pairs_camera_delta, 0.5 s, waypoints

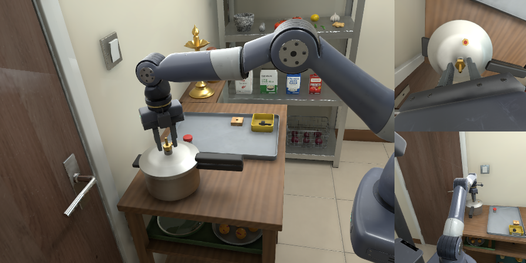R -86 36 903, 11 85 51, 94 -25 22, 33. Base. Camera 1486, -10 -85 -52

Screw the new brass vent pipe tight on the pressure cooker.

position x=-1 y=+0 z=+0 rotation rx=-0.6 ry=-5.9 rz=-3.3 grip=-33 | base forward=+0 left=+0 turn_left=+0.0
